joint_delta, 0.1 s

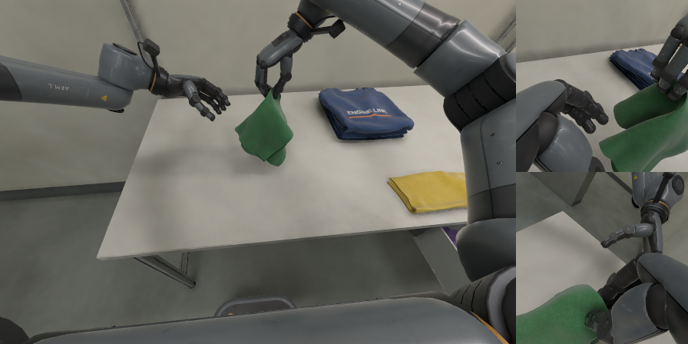R joints 85 53 -58 78 123 -84 -49, 604 -88 1087, -4 -1 -100, -10 99 0, 0, tips 25 44 121, 25 62 126, 6 57 126, -13 50 121. L joints 117 64 -138 94 20 39 149, 593 65 1053, -41 -67 -61, -90 39 18, 62, tips 17 -7 124, 27 -86 125, 6 -86 124, -16 -86 121. Torso joints 617. Base. Head -5 52. Camera 125 -6 1365, 61 -5 -79, -9 -100 0

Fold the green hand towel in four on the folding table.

R500500500499501499499500t498532480i498472487m500487492r500500500 L500500500500500500500501t500499500i500500500m500500500r500500500 B500500500
